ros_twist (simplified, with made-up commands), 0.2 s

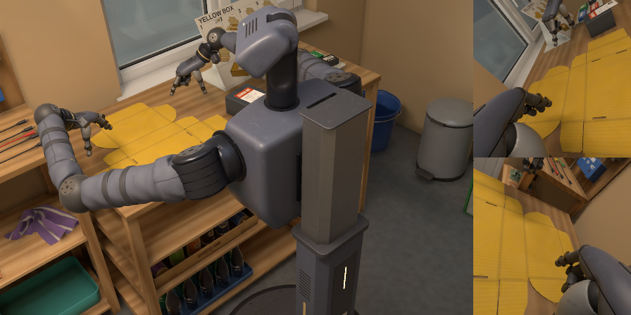R 708 -145 117, 5 9 -99, 49 87 11, 72, tips 15 -12 123, 15 105 124, 6 44 74, -10 40 66, -21 39 60. L 654 232 127, 3 -20 -98, -48 86 -19, 96, tips 15 12 123, 21 -106 124, 4 -106 125, -13 -107 122, -28 -104 102. Base. Camera -693 670 1064, 64 -46 -62, -62 -78 -6

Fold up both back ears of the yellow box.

right_twist: {linear: {x: 0.000, y: 0.000, z: 0.000}, angular: {x: 0.00, y: 0.00, z: 0.00}}
right_gripper: {position: 0.071}
right_thumb: {thumb_x: 0.000, thumb_y: 0.000, thumb_z: 0.000}
right_index: {index_x: 0.000, index_y: 0.000, index_z: 0.000}
right_middle: {middle_x: 0.000, middle_y: 0.000, middle_z: 0.000}
right_ring: {ring_x: 0.000, ring_y: 0.000, ring_z: 0.000}
right_little: {little_x: 0.000, little_y: 0.000, little_z: 0.000}
left_twist: {linear: {x: 0.090, y: -0.066, z: -0.029}, angular: {x: 0.28, y: -0.28, z: -0.27}}
left_gripper: {position: 0.096}
left_thumb: {thumb_x: 0.000, thumb_y: 0.000, thumb_z: 0.000}
left_index: {index_x: 0.000, index_y: 0.000, index_z: 0.000}
left_middle: {middle_x: 0.000, middle_y: 0.000, middle_z: 0.000}
left_ring: {ring_x: 0.000, ring_y: 0.000, ring_z: 0.000}
left_little: {little_x: 0.000, little_y: 0.000, little_z: 0.000}
cmd_vel: {linear: {x: 0.000, y: 0.000}, angular: {z: 0.00}}
